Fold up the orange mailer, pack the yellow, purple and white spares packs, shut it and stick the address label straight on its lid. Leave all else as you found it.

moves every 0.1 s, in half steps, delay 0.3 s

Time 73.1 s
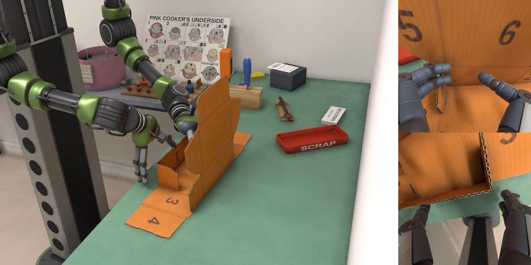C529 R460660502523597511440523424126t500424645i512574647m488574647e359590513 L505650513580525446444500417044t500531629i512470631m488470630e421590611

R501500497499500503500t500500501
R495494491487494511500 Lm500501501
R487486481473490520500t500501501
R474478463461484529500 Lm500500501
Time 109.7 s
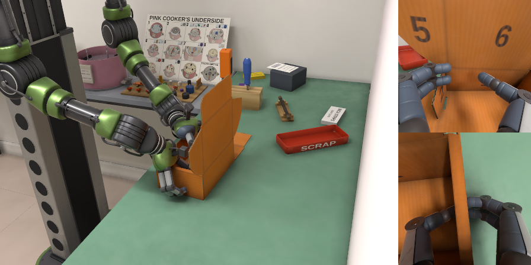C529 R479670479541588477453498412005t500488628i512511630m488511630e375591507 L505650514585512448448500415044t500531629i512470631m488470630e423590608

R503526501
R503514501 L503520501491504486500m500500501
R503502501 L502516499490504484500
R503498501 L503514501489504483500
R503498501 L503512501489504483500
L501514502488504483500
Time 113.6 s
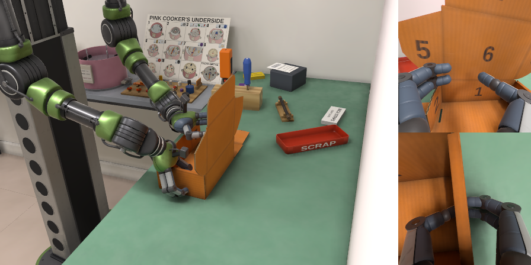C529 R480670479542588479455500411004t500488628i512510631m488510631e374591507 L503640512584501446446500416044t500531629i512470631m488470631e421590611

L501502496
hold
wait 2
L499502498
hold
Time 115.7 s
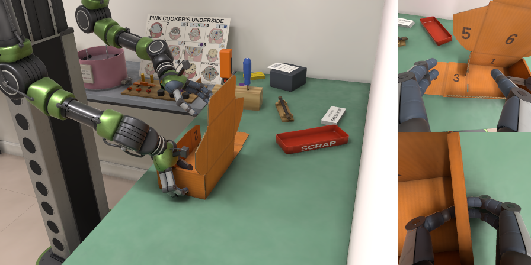C529 R480670479542588478455498410004t500489628i512510630m488510631e375591507 L491635545567565466458496409099t500559645i512442646m488443646e391580627

L507610542545490571500
L515594518534494554500
L526566501519498529500
L537536491508504510500
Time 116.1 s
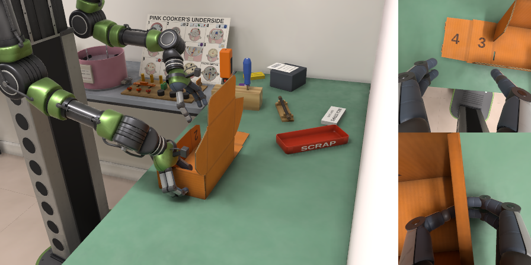C529 R480670479542588478455498410004t500489628i512510630m488510631e375591507 L486651562532595493464505407099t500559645i512442646m488443646e400586616

L547514483500506500500
L554504474495506498500
L553500464494504500500
L548498455494502502500
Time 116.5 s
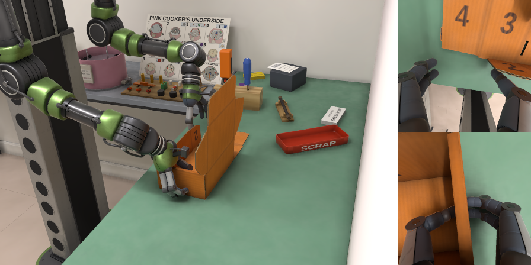C529 R480670479542588478455498410004t500489628i512510630m488510631e374591507 L490662563515599504464510407099t500559645i512442646m488443646e412589610

L538498446495502504500
L530500440496502508500
L517500436497504510500t500501500
L506498434500504513500
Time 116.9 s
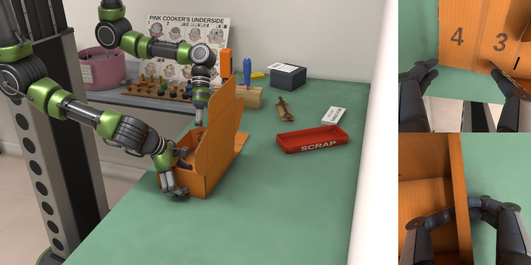C529 R480670479542588478455498410004t500489628i512510630m488510631e374591507 L499662557515599501461507408099t500559645i512442646m488443646e421590606

L493498434505506513500
L481500437505506515500
L469502443507506514500
L459502451505506515500
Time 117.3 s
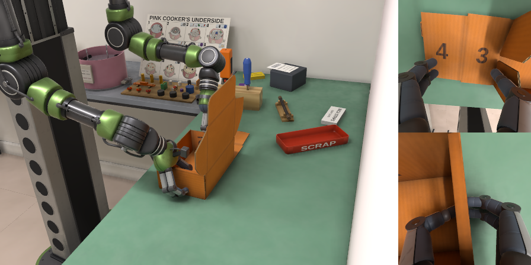C529 R480670479542588478456498410004t500489628i512510630m488510631e374591507 L501662547510600500459504409099t500559645i512442646m488443646e430591602

L452504462504504511500
L446504475503504509500
L457504486
hold
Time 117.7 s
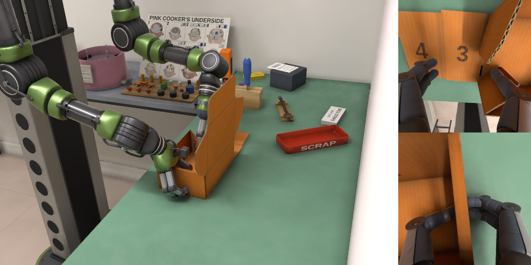C529 R480670479542588478456498410004t500489628i512510630m488510631e374591507 L496662537501600503455504411099t500559645i512442646m488443646e433590599

hold
hold
hold
L516500503499498498500t500494500i500507500m500507500
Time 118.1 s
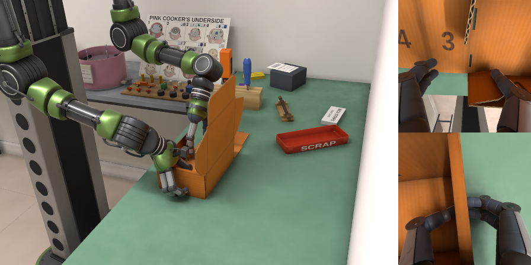C529 R480670479542588478456498410004t500489628i512510630m488510631e374591507 L489662535499600505454503411099t500559645i512442646m488443646e432591600

L531500508499498496500t500488500i500513500m500513500
L542500517497498492500t500488500i500513500m500513499
L543502525497496491500t500488495i500513493m500513493
L541502532496496489500t500488490i500513488m500513487
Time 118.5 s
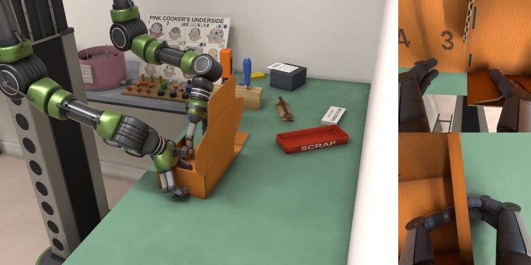C529 R480670479542588478455498410004t500489628i512510630m488510631e374591507 L490662535499600504455503411093t500556645i512446646m488446646e432591600

L537502538496496489500t500487485i500512486m500512486
L529500545496496489500t500488489i500511491m500510491
L522500549494494489500t500489493i500509495m500505496
L520500550493496492500t500497498i500502498m500503499
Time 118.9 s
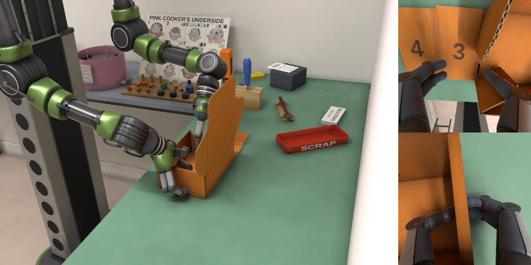C529 R480670479542588478455498410004t500489628i512510630m488510631e374591507 L498662539504600502457504410057t500539639i512465638m488465637e432591601

L523502547492498496500t500496499i500503499m500504499
L531502544494500500500t500497499m500502499
L533506543493502505500t500498500i500502500m500502500
L536504542494502506500t500496498i500503499m500503499
